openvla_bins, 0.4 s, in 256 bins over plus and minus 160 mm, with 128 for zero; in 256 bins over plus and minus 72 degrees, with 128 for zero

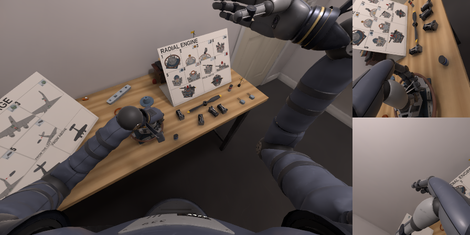R 99 -215 269, -99 6 -11, -11 -84 54, 96, tips 15 -12 123, 21 106 124, 4 106 125, -13 107 122, -28 104 102. L -95 40 642, -16 50 85, -57 65 -50, 20, tips 14 -29 124, 23 -63 125, 6 -63 125, -10 -43 56, -22 -42 51. Base. Head 0 54. Camera 625, 0 -58 -81

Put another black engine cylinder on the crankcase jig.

128 128 128 128 128 128 255 128 128 128 128 128 128 128 128 128 128 128 128 128 128 128 128 132 134 128 129 128 12 128 128 128 128 128 128 128 128 128 128 128 128 128 128 128 128 128 128 128 128
